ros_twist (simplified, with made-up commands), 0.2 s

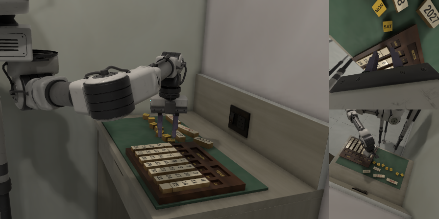R 624 -63 73, 0 0 -100, 96 -27 0, 34. Camera 240 -971 437, 36 89 -28, 93 -36 5

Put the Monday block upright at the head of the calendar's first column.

twist: {linear: {x: 0.088, y: 0.218, z: -0.017}, angular: {x: 0.02, y: 0.00, z: 1.12}}
gripper: {position: 0.034}
